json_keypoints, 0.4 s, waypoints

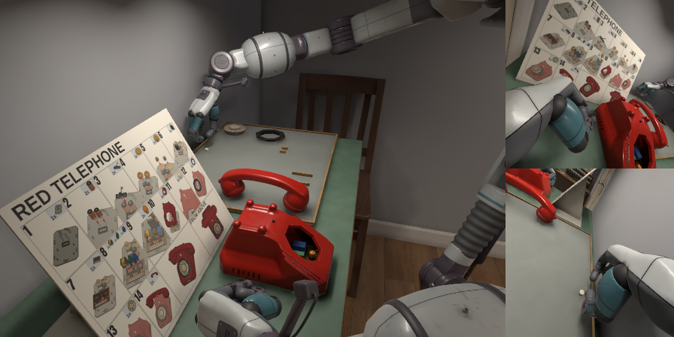R 690 -588 47, 5 3 -100, 79 61 6, 10, tips 24 37 133, 27 80 135, 9 54 93. L 774 87 47, -52 -74 -41, -84 54 8, 0, tips 29 -53 100, 26 -59 153, 8 -54 93. Base. Camera 924 523 503, -31 -84 -44, -94 34 1
{"right": {"points": [684.1, -592.5, 167.0, 677.8, -597.4, 46.3, 701.6, -579.2, 48.1], "thumb": [24.3, 36.6, 133.1], "index": [26.5, 79.5, 135.1], "middle": [8.7, 54.4, 92.8]}, "left": {"points": [836.5, 176.1, 96.7, 765.3, 92.2, 47.9, 782.1, 81.3, 46.2], "thumb": [29.5, -53.5, 100.2], "index": [26.1, -58.9, 153.3], "middle": [8.4, -54.0, 93.3]}, "base": [0.0, 0.0, 0.000]}

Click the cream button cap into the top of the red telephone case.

{"right": {"points": [682.6, -590.9, 128.3, 675.7, -596.0, 7.7, 699.4, -577.6, 9.3], "thumb": [24.5, 37.0, 132.3], "index": [26.5, 79.7, 135.2], "middle": [8.7, 54.5, 92.7]}, "left": {"points": [836.6, 176.0, 96.2, 765.4, 92.0, 47.4, 782.1, 81.2, 45.8], "thumb": [29.6, -55.1, 100.1], "index": [25.5, -59.8, 153.6], "middle": [8.3, -54.0, 93.2]}, "base": [0.1, 0.0, 0.000]}
